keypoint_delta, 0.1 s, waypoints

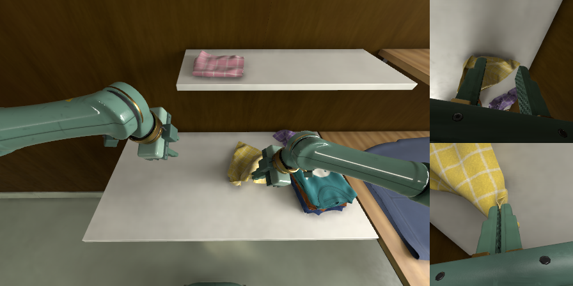R 138 496 301, -38 90 22, 0 24 -97, 3. L -114 358 312, 20 89 41, 0 -42 91, 37. Base. Head 0 48. Camera 1383, 0 74 67, 100 0 0

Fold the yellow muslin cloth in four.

R492473491481491500481490509 L500501500 B500500500 E499500
